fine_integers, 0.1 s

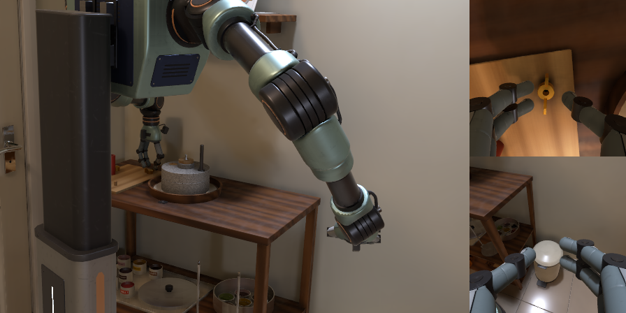R 356 -411 988, 72 51 -47, 61 -79 7, 27, tips 0 -22 145, 12 21 147, -12 21 146. L 491 555 904, 1 0 -100, 10 -100 0, 32, tips 0 25 146, 12 -24 147, -12 -23 146. Base. Camera -711 -1111 1490, 67 69 -26, 72 -69 5
35615,-41083,98783,-23298,-8552,-14372,2664,0,-2242,14530,1152,2141,14668,-1151,2124,14639,49126,55512,90429,-31376,-1514,-98,3155,0,2504,14577,1151,-2375,14679,-1152,-2347,14637,0,0,0

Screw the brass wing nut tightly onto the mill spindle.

35600,-41066,98811,-23294,-8546,-14372,2688,0,-2188,14567,1151,2091,14591,-1152,2152,14647,49115,55599,89230,-31354,-1561,-12,3207,0,2569,14532,1152,-2336,14682,-1152,-2381,14646,-15,-22,-1
